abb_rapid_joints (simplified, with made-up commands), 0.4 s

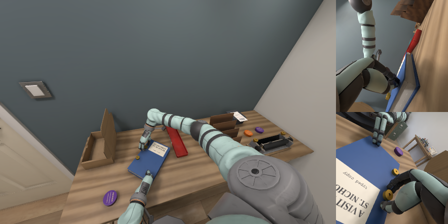R joints 54 41 -51 57 132 -94 -67, 510 -214 43, 0 0 -100, -32 95 0, 29, tips 12 18 104, 20 60 105, 6 59 105. L joints 16 8 -64 97 -36 -35 47, 354 -143 40, 63 -29 -72, -33 73 -59, 0, tips 11 -39 102, 18 -43 106, 3 -42 106. Torso joints 282. Base. Camera 109 -53 644, 62 -49 -61, -59 -81 5
T_ROB_R: MoveAbsJ [54.5,40.9,-51.4,57.0,131.8,-94.0,-66.9], v10, fine, tool0;
T_ROB_R: g_MoveTo 28.7;
T_ROB_R: Set_thumb [12.4,18.4,104.3];
T_ROB_R: Set_index [20.1,59.8,105.1];
T_ROB_R: Set_middle [5.6,59.4,105.4];
T_ROB_L: MoveAbsJ [16.2,8.3,-64.3,96.6,-35.8,-35.0,46.9], v10, fine, tool0;
T_ROB_L: g_MoveTo 0.0;
T_ROB_L: Set_thumb [10.6,-39.4,102.4];
T_ROB_L: Set_index [18.1,-42.5,105.5];
T_ROB_L: Set_middle [2.9,-41.9,106.5];
Set_torso [282.3];
Set_base [0.0,0.0,0.0];

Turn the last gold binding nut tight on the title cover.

T_ROB_R: MoveAbsJ [59.0,35.7,-52.7,46.9,136.3,-107.9,-76.0], v150, fine, tool0;
T_ROB_R: g_MoveTo 28.9;
T_ROB_R: Set_thumb [12.0,17.8,104.3];
T_ROB_R: Set_index [20.1,59.1,105.1];
T_ROB_R: Set_middle [5.5,60.0,104.7];
T_ROB_L: MoveAbsJ [16.2,8.3,-64.3,96.0,-35.9,-34.9,47.1], v10, fine, tool0;
T_ROB_L: Set_thumb [13.0,-40.8,102.3];
T_ROB_L: Set_index [17.3,-35.3,103.1];
T_ROB_L: Set_middle [3.8,-37.0,103.7];
Set_base [-0.1,-0.1,0.0];
